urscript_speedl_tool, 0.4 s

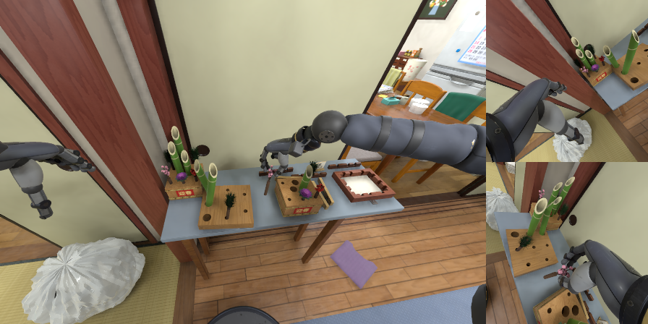R 98 376 378, -6 100 -5, -72 -1 69, 24, tips 15 27 124, 24 65 125, 6 67 125, -10 41 58, -22 41 53. L -360 269 216, 0 100 0, 5 0 -100, 96, tips 15 12 123, 21 -106 124, 4 -106 125, -13 -107 122, -28 -104 102. Camera 601, 1 67 74, 100 -1 0

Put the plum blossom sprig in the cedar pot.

speedl(in_tool([-0.110, -0.152, -0.006, 0.01, -0.16, 0.22]), a=5) # right
rq_move(231) # right
set_thumb([0.000, 0.000, 0.000]) # right
set_index([0.000, 0.000, 0.000]) # right
set_middle([0.000, 0.000, 0.000]) # right
set_ring([0.000, 0.000, 0.000]) # right
set_little([0.000, 0.000, 0.000]) # right
speedl(in_tool([-0.001, -0.002, 0.000, 0.00, 0.00, 0.00]), a=5) # left
rq_move(0) # left
set_thumb([0.000, 0.000, 0.000]) # left
set_index([0.000, 0.000, 0.000]) # left
set_middle([0.000, 0.000, 0.000]) # left
set_ring([0.000, 0.000, 0.000]) # left
set_little([0.000, 0.000, 0.000]) # left
